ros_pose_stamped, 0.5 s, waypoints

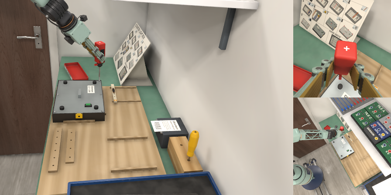R 898 136 206, 56 34 -76, 52 -86 0, 41. Base. Camera 835 -1203 739, 22 84 -49, 98 -19 10
pose: {position: {x: 0.8984, y: 0.1360, z: 0.2063}, orientation: {x: -0.903, y: -0.250, z: -0.335, w: 0.095}}
gripper: {position: 0.0415}
base: {forward: 0.0000, left: 0.0000, turn_left: 0.000}

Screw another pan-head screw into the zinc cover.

pose: {position: {x: 0.7618, y: 0.1377, z: 0.2225}, orientation: {x: -0.905, y: -0.245, z: -0.336, w: 0.093}}
gripper: {position: 0.0319}
base: {forward: 0.0000, left: 0.0002, turn_left: 0.000}
